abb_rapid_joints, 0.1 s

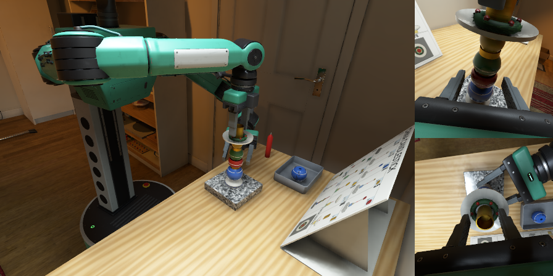R joints 103 23 -99 79 -78 89 63, 671 -99 233, -1 0 -100, 15 99 -1, 50. L joints 55 24 -66 86 100 -30 -45, 667 -83 117, 25 -92 -30, -97 -26 0, 66. Torso joints 609. Base. Camera 910 -691 541, -44 76 -48, 86 51 2
T_ROB_R: MoveAbsJ [102.6,23.1,-98.6,78.7,-77.7,89.2,63.2], vmax, fine, tool0;
T_ROB_R: g_MoveTo 50.0;
T_ROB_L: MoveAbsJ [55.2,24.3,-66.2,86.5,100.2,-30.5,-44.7], vmax, fine, tool0;
T_ROB_L: g_MoveTo 65.5;
Set_torso [609.3];
Set_base [0.0,0.0,0.0];

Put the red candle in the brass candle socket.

T_ROB_R: MoveAbsJ [101.7,23.3,-97.0,78.9,-79.1,89.9,36.5], vmax, fine, tool0;
T_ROB_L: MoveAbsJ [56.8,30.5,-66.9,90.8,102.1,-33.0,-43.5], vmax, fine, tool0;
T_ROB_L: g_MoveTo 50.5;
Set_torso [608.0];
